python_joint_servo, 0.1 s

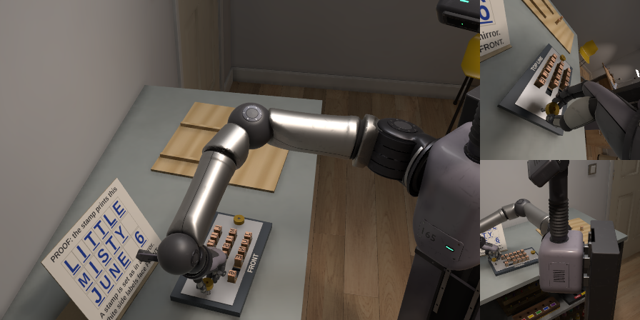R joints 103 52 59 85 -73 -107 -170, 429 -296 63, 0 0 -100, -95 -32 0, 19, tips 12 22 105, 20 54 105, 6 53 105, -8 36 47. Torso joints 790. Base. Camera 857 315 935, -51 -61 -61, -77 64 0
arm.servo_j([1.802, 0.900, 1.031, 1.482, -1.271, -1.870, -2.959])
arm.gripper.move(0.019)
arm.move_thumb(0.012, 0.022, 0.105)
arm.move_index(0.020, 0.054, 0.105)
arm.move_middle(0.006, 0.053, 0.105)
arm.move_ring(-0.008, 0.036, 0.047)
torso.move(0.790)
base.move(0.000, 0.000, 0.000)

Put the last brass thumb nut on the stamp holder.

arm.servo_j([1.788, 0.896, 1.024, 1.477, -1.276, -1.851, -2.962])
arm.gripper.move(0.004)
arm.move_thumb(0.013, 0.036, 0.100)
arm.move_index(0.019, 0.046, 0.103)
arm.move_middle(0.006, 0.048, 0.104)
